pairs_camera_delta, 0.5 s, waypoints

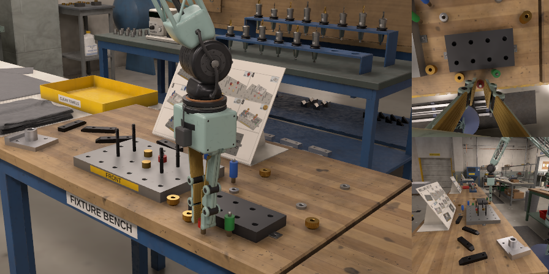R -5 168 1198, -1 95 32, 56 27 -79, 23. Camera 1436, 1 -95 -32

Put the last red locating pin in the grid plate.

position x=-2 y=-24 z=-2 rotation rx=+0.1 ry=-0.6 rz=-0.1 grip=-23
